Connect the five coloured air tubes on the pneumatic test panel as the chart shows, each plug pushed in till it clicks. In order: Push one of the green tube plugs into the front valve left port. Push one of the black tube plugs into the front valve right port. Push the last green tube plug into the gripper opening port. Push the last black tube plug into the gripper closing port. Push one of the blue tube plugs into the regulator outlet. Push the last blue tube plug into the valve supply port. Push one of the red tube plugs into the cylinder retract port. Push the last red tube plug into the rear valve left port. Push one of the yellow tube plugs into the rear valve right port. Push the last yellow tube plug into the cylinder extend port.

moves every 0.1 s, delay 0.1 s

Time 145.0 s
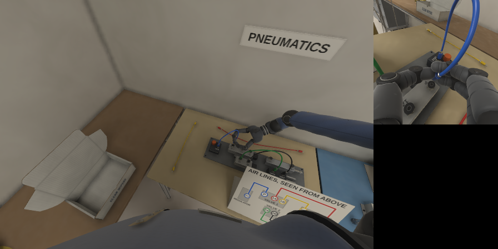C553 R578704367413547485475484595000t500488658i515501657m485514661e682591293

R493499495513496489500t500512492i500496497m500485493
R493499495514496488500
R494499495514496488500t500514491i500495496m500483492
R494499495513497488500t500515490i500494495m500482491
R496498497508498492500t500516489i500493495
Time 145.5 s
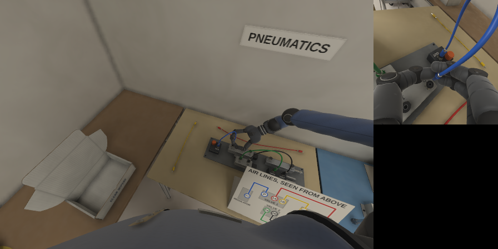C553 R575706365426566492463469587000t500488658i515500657m485514661e686585289

R498498498m500481491
Rt500514491i500495497m500482492
Rt500511493i500497498m500485494
R499499499501500500500
hold
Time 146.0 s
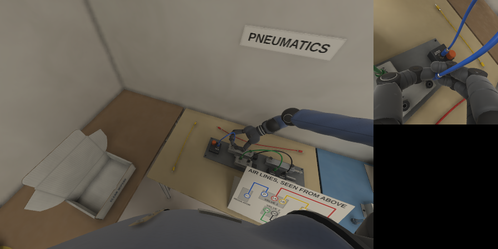C553 R575706364429570495460466585000t500488659i515500657m485514661e686584289

hold
hold
hold
hold
hold
R499498499
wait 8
